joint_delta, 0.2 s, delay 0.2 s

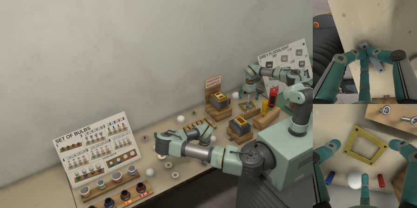R joints 88 31 -103 53 -110 93 98, 637 -306 56, 0 0 -100, 24 97 0, 101, tips 0 -58 147, 50 29 147, -50 29 147. L joints 92 44 -116 124 -127 81 83, 389 203 18, 0 0 -100, 92 40 0, 3, tips 0 14 144, 1 -5 144, -8 -5 143. Torso joints 344. Base. Camera -520 794 1344, 72 -28 -63, -44 -89 -12

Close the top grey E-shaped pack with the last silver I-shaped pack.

R497500501500500496501501t500500500i500500500m500500500 L578465567529585579568525t500475484i471522468m527517475 T503 B500500500
